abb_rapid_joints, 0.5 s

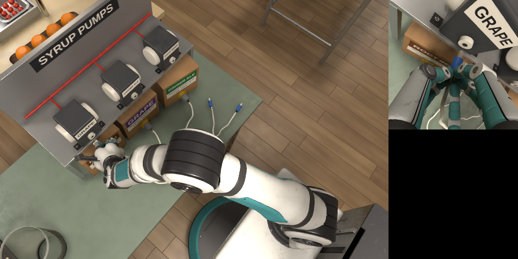R joints -26 49 106 71 -29 58, 681 172 276, 67 -19 -72, -31 -95 -4, 8, tips 0 -12 145, 12 -4 145, 6 8 144, -6 13 145, -12 -5 145. Torso joints 954. Base. Camera 245 256 1321, 21 -31 -93, -77 -64 4
MoveAbsJ [-25.7,48.5,105.8,71.0,-29.2,57.6], vmax, fine, tool0;
g_MoveTo 8.3;
Set_thumb [0.0,-12.1,145.3];
Set_index [11.8,-4.4,144.6];
Set_middle [6.2,7.7,143.9];
Set_ring [-5.9,13.2,145.4];
Set_little [-12.2,-5.4,145.4];
Set_torso [953.9];
Set_base [0.0,0.0,0.0];

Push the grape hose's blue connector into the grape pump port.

MoveAbsJ [-24.8,50.4,101.6,75.2,-28.4,52.9], vmax, fine, tool0;
g_MoveTo 0.0;
Set_thumb [0.0,-8.5,143.5];
Set_index [8.0,-2.3,142.2];
Set_middle [4.4,5.9,142.0];
Set_ring [-4.3,6.3,142.0];
Set_little [-7.5,-2.7,142.7];
Set_base [0.2,-0.1,0.0];
